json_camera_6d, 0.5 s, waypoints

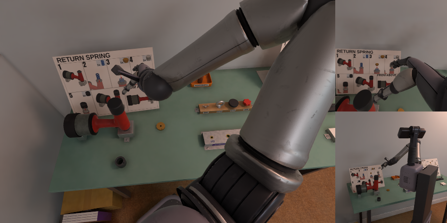R -120 -102 539, -67 24 71, 27 -80 53, 81, tips 13 -10 103, 20 89 104, 5 89 105, -9 34 55. Base. Head -37 57. Camera 715, 0 -55 -84
{"arm": {"position": [-0.120, -0.102, 0.539], "rotation": [-0.695, -0.544, -0.470, 0.272, -0.804, 0.528], "gripper": 0.081, "thumb": [0.013, -0.010, 0.103], "index": [0.020, 0.089, 0.104], "middle": [0.005, 0.089, 0.105], "ring": [-0.009, 0.034, 0.055]}, "base": [0.000, 0.000, 0.000], "head": [-0.648, 0.990]}

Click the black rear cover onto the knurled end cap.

{"arm": {"position": [-0.117, -0.111, 0.536], "rotation": [-0.695, -0.544, -0.470, 0.274, -0.805, 0.526], "gripper": 0.081, "thumb": [0.013, -0.011, 0.103], "index": [0.020, 0.089, 0.104], "middle": [0.005, 0.089, 0.105], "ring": [-0.009, 0.034, 0.055]}, "base": [0.000, 0.000, 0.000], "head": [-0.646, 0.989]}
